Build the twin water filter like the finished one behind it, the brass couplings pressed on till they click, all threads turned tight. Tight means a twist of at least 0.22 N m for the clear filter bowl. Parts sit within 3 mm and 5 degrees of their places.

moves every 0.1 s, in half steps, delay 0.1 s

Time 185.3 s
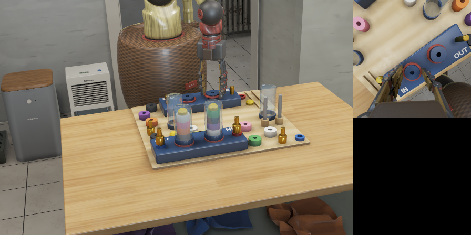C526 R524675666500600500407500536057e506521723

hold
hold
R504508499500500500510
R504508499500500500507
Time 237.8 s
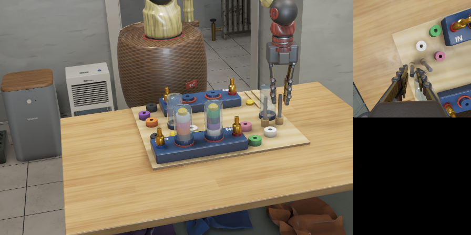C526 R576666624500600500400500505025e532545702

hold
hold
hold
hold
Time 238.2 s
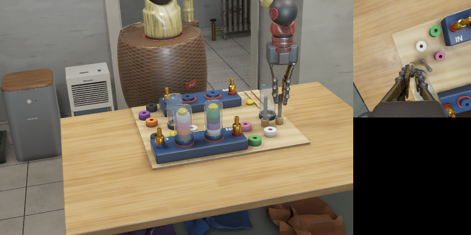C526 R576666624500600500400500505010e532545702

hold
hold
R504504501500500500497
hold
hold
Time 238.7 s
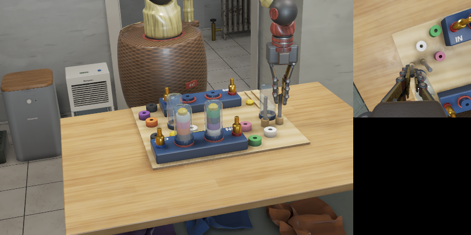C526 R576666624500600500400500505009e532545702

hold
hold
hold
hold
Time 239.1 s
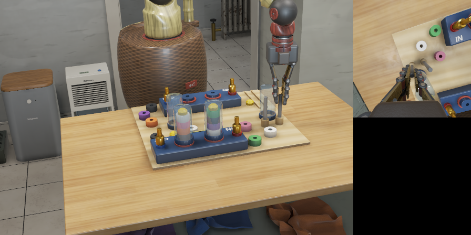C526 R576666624500600500400500505009e532545702

R502464500
R500424502
R497394505500494500500
R488398514501490502500
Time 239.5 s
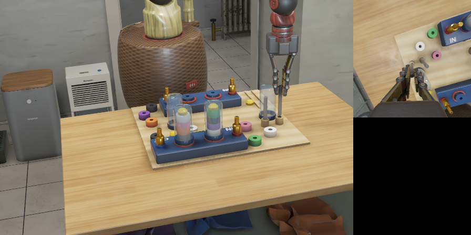C526 R576656625500600500400500504009e530541705

R486406515501488502500
R481422518502488500500
R471448526502488500500
R458472537501488502500
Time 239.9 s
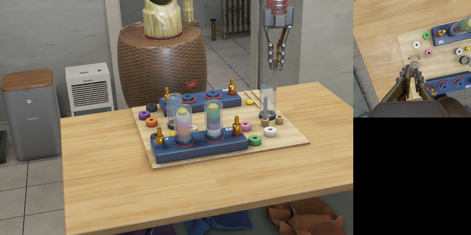C526 R571636628501600500400501495009e525530711

R442494554501488502500
R429506565500490500500
R421518570500490500500
R421530570501488502500
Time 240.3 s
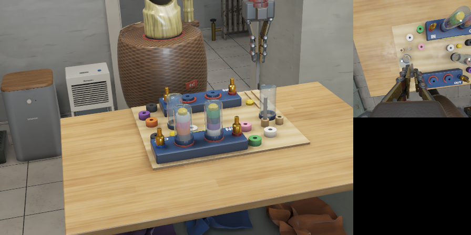C526 R557635640501600499401501487009e517520721

R424540568501488502500
R426542567501488502500
R426540567501488502500
R427538565501488502500
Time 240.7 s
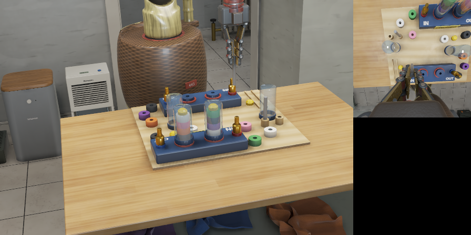C526 R540642654500600499402500478009e508513731

R437536557501488502500
R450532546502490500500
R466528531502494500500
R481522520
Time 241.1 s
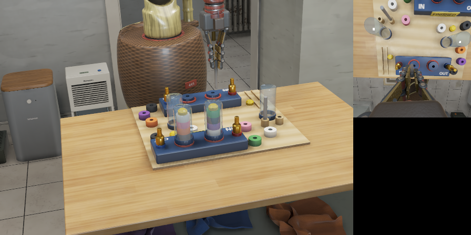C526 R526649665501600500404501471009e501510737

R494512509
hold
hold
hold
hold
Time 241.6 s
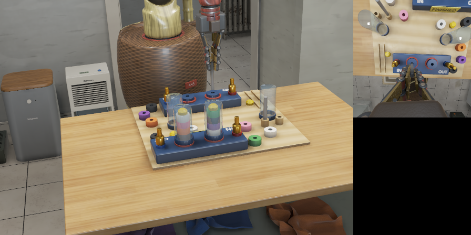C526 R524650666500600500404500471009e500510738

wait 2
R502512499
R503520497500502502500
R503520497500516502500
R505514497500530500500
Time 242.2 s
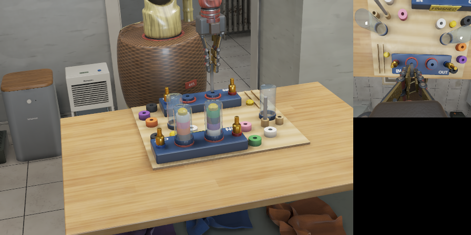C526 R524653666500600500404500472009e500511737

R504512501500538500500
R504510501500538500500
R504512501500538500500
R504510499500538500500
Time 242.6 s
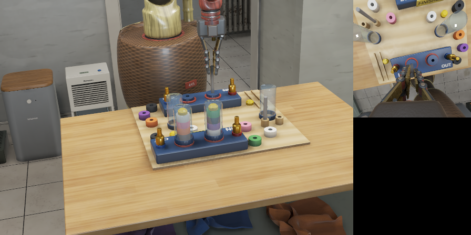C526 R524654666500600500400500498009e501512736

R504508499500524500500
R504504501
hold
hold
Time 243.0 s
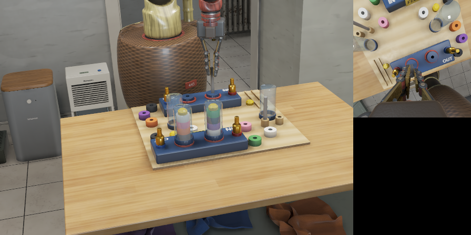C526 R524655666500600500401500513009e501512736

R504514499
R504524499
R504522499
hold
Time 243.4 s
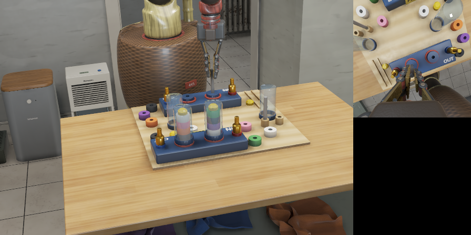C526 R524657666500600500401500513009e502513734

hold
R502508500500500500510
hold
hold
